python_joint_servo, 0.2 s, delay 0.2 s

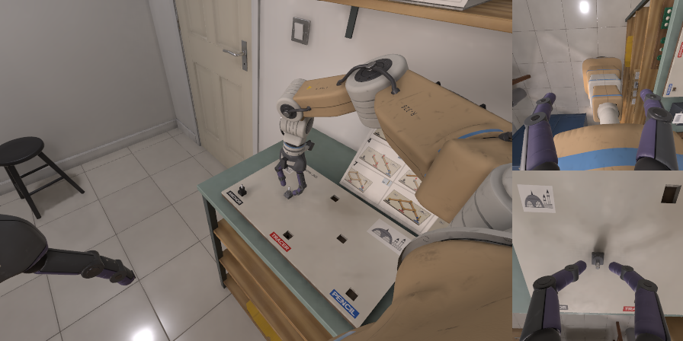R joints 89 44 -123 56 -61 17 -73, 437 -493 61, 0 -1 -100, -100 0 0, 34, tips 0 -25 146, 0 25 147. L joints 128 2 -88 105 -82 37 -73, 280 48 352, 0 0 -100, 0 -100 0, 126, tips 0 75 146, 0 -74 147. Torso joints 579. Base. Head -40 42. Camera 82 -57 635, 57 -48 -67, -64 -77 0
right.servo_j([1.556, 0.771, -2.143, 0.981, -1.058, 0.291, -1.275])
right.gripper.move(0.034)
right.move_thumb(0.000, -0.025, 0.146)
right.move_index(0.000, 0.025, 0.147)
left.servo_j([2.233, 0.033, -1.538, 1.835, -1.428, 0.642, -1.280])
left.gripper.move(0.126)
left.move_thumb(0.000, 0.075, 0.146)
left.move_index(0.000, -0.074, 0.147)
torso.move(0.579)
base.move(0.000, 0.000, 0.000)
head.move(-0.700, 0.735)

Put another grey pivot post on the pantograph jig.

right.servo_j([1.766, 0.965, -2.024, 1.484, -1.285, 0.132, -0.933])
right.move_thumb(0.000, -0.026, 0.146)
left.servo_j([2.227, 0.033, -1.539, 1.840, -1.425, 0.635, -1.276])
torso.move(0.581)
head.move(-0.698, 0.735)
